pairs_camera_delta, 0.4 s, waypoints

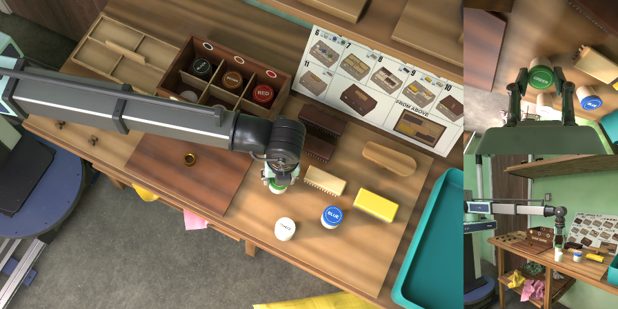R 110 56 1234, 3 36 93, 100 -5 -1, 44. Base. Camera 1236, -2 -36 -93

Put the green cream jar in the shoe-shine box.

position x=-14 y=-56 z=-75 rotation rx=-0.5 ry=-0.4 rz=+0.2 grip=-13 | base forward=+0 left=-1 turn_left=+0.0
